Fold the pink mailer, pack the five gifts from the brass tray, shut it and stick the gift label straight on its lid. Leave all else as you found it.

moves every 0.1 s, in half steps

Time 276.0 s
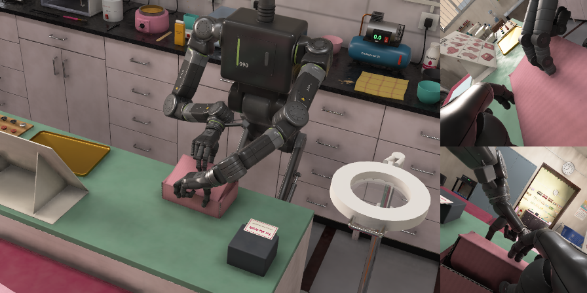C533 R503776644490585449461450423040t515520625i523573625m506576625r490540566l479539560e473775748 L492786615484599506591517461071t516496624i525410625m506411625r490459566l479461560e570730656

R501504504531500483500m500497500
R502506509531500483500i501500500
R505512514526500488500t499505499m500495499
R509518519519500491500t500505499m499493499
R507522519509500496500m499492498 Li500501500
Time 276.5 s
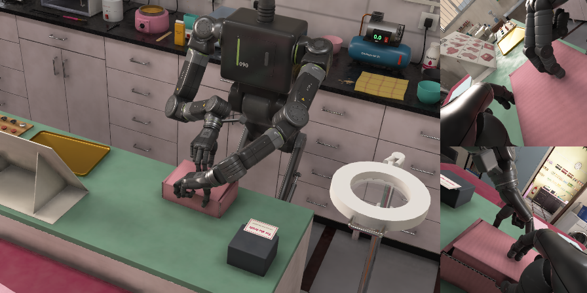C533 R504778647500595469457472414037t514523624i524573625m507576626r490540566l479539560e475774743 L492786616484599507590517461071t516496624i524410626m506411625r490459566l479461560e571730656

R507524514500500500500t501499500m499493499e496504515
R504518507t501497500m500494499
hold
hold
Rm500497500
Rm500498500 Li500501499
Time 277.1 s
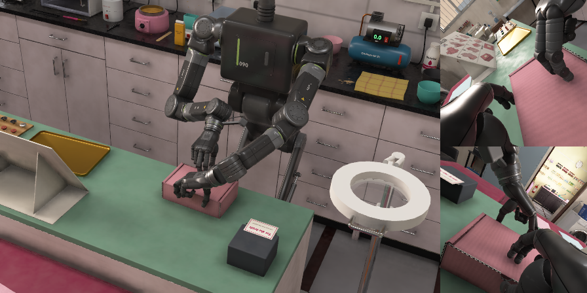C533 R504781648500595469457472414037t515521624i524573625m506572625r490540566l479539560e475774745 L492786616484599507590517461070t516496624i524411626m506411625r490459566l479461560e570730657

R502488509502496501500t500504500i499495500m500495500 L502478501t499494500i500504499m500505500
R499458520504488501500 L503436497t499489500i500509500m500511500
R495438528503480503500m500496500 L516408496499498502500t500487500i500513500m500512500
R489450524505474503500t500503500i500496500m500496500 L537418502497492505500t500488500i500513500m500512500e591496470
R489470518507468504500t500503500i500496500m500496500 L556442509496488507500t500490500i500512500m500512500
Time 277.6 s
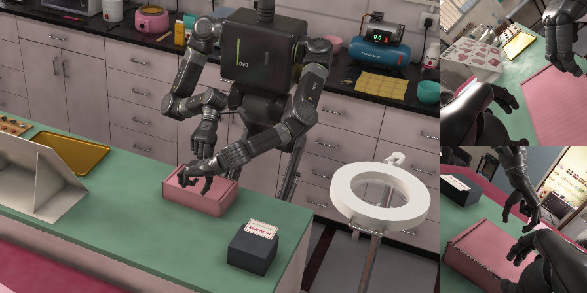C533 R503773652502596472468474409027t515525624i523568625m506566625r490540566l479539560e470772744 L495772615483598505591518463045t515483624i524424625m506423625r490459566l479461560e581728652

R486476515509464506500t500503500i500496500m500496500 L562460514496480514500t500491500i500512500m500512500
R481476516509462506500t500503500i500496500m500496500 L560470516495474519500t500491500i500504500m500505500
R479476517509462506500t500503500i500496500m500496500 L559478518494470521500t500497500i500505500m500504500
R476478519509460504500t500504500i500496500m500496500 L557478517492468521500t500497500m500502500
R476480519509460504500t500504500i500495500m500496500 L557480517492468521500i499501500
